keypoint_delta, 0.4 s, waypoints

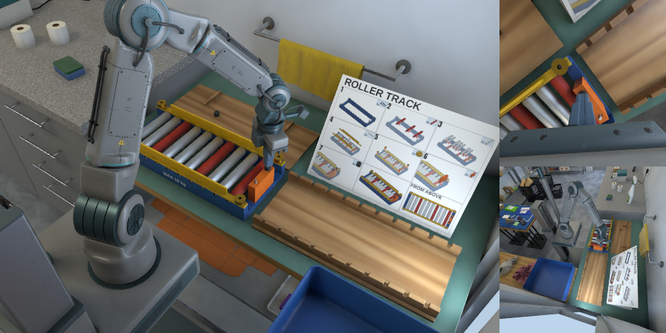R 60 799 830, 0 100 1, 43 1 -90, 0. Base. Camera 912, 1 70 71, 100 -1 0

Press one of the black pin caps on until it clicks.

R500517500500499500500499500 B500500500
